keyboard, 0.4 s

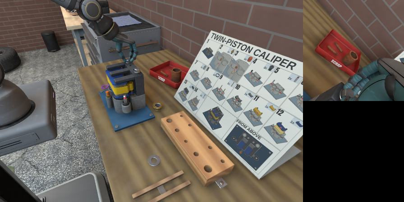R -102 281 631, -1 100 1, 89 0 45, 10, tips 13 29 104, 20 50 106, 4 53 106. Base. Camera 457, -2 62 79, 100 3 0

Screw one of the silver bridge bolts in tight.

> e31 x10 index 0 -2 -1
